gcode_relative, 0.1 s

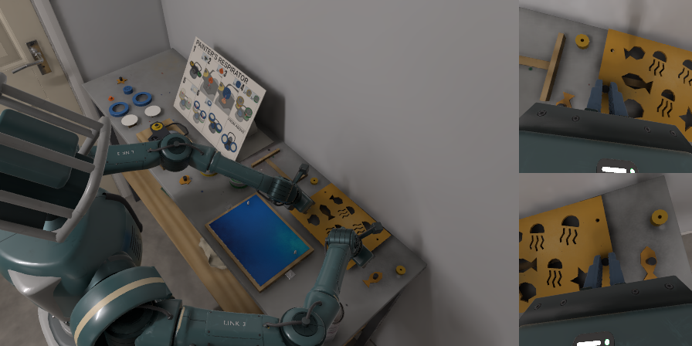R 657 -308 33, 54 -1 -84, -1 -100 0, 13. L 658 -78 35, 62 1 -79, 0 -100 -1, 13. Base. Camera 85 -563 1049, 39 51 -77, 79 -62 0

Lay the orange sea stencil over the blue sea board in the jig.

T1 G91 G1 X-0.1 Y0.0 Z3.0 A0.0 B0.0 C0.0 S0.0
T2 G91 G1 X0.2 Y0.3 Z2.1 A0.0 B0.0 C0.0 S0.0
